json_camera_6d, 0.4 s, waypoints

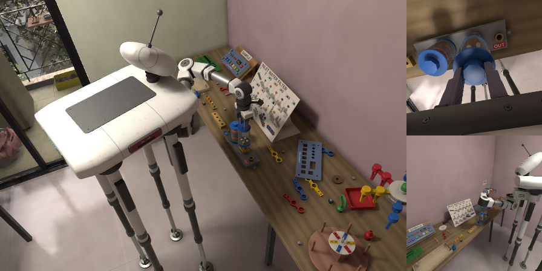R 210 -53 1609, 10 70 71, 37 63 -68, 33. Base. Camera 1334, -10 -71 -70
{"arm": {"position": [0.210, -0.053, 1.609], "rotation": [0.922, -0.335, 0.197, 0.375, 0.633, -0.678], "gripper": 0.033}, "base": [0.000, 0.000, 0.000]}

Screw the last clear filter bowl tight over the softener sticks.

{"arm": {"position": [0.212, -0.038, 1.624], "rotation": [0.921, -0.336, 0.196, 0.375, 0.632, -0.678], "gripper": 0.022}, "base": [0.000, 0.000, 0.000]}
